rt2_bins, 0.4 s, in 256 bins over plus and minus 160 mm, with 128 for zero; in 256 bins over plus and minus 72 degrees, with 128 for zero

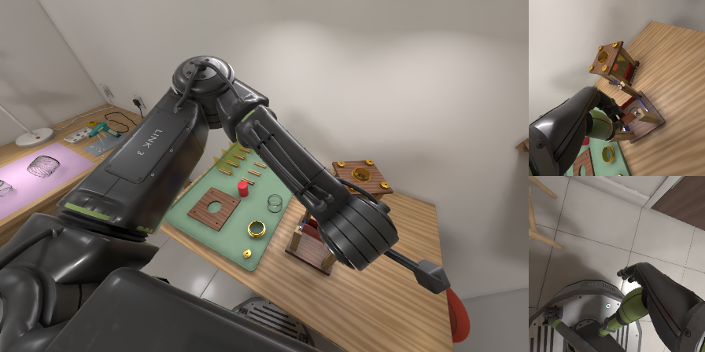R -64 -312 445, 37 52 -77, -37 -67 -64, 96, tips 15 -12 123, 21 106 124, 4 106 125, -13 107 122, -28 104 102. L 304 -63 1028, -3 12 -99, -97 24 6, 0, tips 15 -39 124, 24 -53 125, 5 -51 125, -10 -43 56, -22 -42 51. Base. Head 19 48. Camera 94 24 1423, 63 22 -74, 32 -95 0

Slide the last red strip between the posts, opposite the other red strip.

0 128 128 128 128 128 128 0 128 128 128 128 128 128 128 128 128 128 128 128 128 128 128 133 127 127 128 128 128 255 128 128 128 128 128 128 128 128 128 128 128 128 128 128 128 128 128 128 128 128
